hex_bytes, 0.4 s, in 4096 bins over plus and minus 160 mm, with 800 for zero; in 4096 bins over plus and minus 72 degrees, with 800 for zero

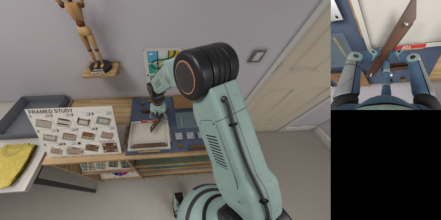R -42 653 437, 0 100 -1, -84 1 54, 21, tips 0 -22 147, 13 10 145, -14 10 145. Base. Camera 737, 0 80 61, 100 0 0

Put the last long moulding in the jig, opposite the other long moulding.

9028967F97F98013FCF58800800800800800800800800800800800800
